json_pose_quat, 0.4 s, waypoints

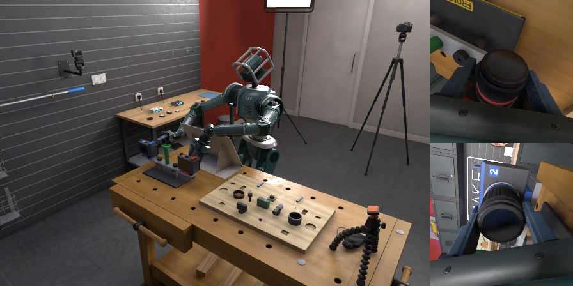R 734 -104 140, 93 37 0, 14 -34 -93, 57. L 636 234 140, 42 -21 -88, -34 87 -37, 68. Base. Camera 1348 1716 969, -46 -79 -40, -86 50 -1
{"right": {"position": [0.734, -0.104, 0.140], "rotation": [0.502, -0.650, 0.278, -0.499], "gripper": 0.057}, "left": {"position": [0.636, 0.234, 0.140], "rotation": [0.187, -0.211, 0.947, -0.151], "gripper": 0.068}, "base": [0.000, 0.000, 0.000]}

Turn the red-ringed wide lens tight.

{"right": {"position": [0.734, -0.103, 0.140], "rotation": [0.504, -0.649, 0.279, -0.498], "gripper": 0.055}, "left": {"position": [0.635, 0.235, 0.141], "rotation": [0.214, -0.229, 0.889, -0.334]}}
